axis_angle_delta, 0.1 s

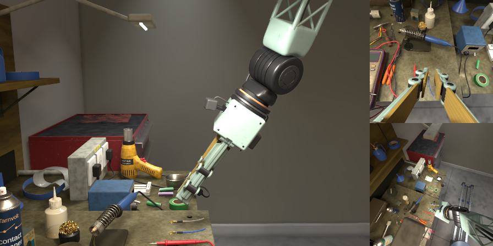R 675 -469 107, 55 -8 -83, -12 -99 1, 18. Camera 694 258 399, -2 -98 -18, -100 2 0

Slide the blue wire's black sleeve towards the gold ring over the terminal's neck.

position: 0.9 -0.2 -3.2; rotation: 0.08 -0.61 0.79 5.7
